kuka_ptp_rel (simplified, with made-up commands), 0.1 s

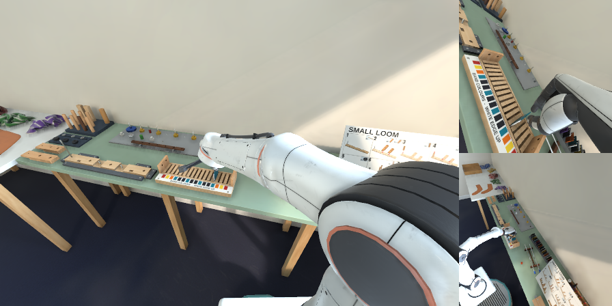R joints -27 0 120 -62 24 47, 614 213 113, 26 -13 -96, 93 29 21, 0, tips 21 50 177, 23 81 178, 9 62 105, -14 57 94, -30 55 85. Torso joints 364. Camera 27 156 643, 78 -1 -62, -1 -100 0

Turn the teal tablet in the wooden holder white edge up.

PTP_REL {A1 0.43, A2 -0.54, A3 1.01, A4 -0.92, A5 -2.64, A6 -1.48}
GRIP(0.3)
SET_thumb({thumb_x 1.1, thumb_y 11.0, thumb_z -2.0})
SET_index({index_x 2.1, index_y -10.5, index_z -2.1})
SET_middle({middle_x 0.1, middle_y -0.2, middle_z -2.8})
SET_ring({ring_x 0.0, ring_y 0.0, ring_z -2.9})
SET_little({little_x -0.5, little_y -0.1, little_z -3.2})
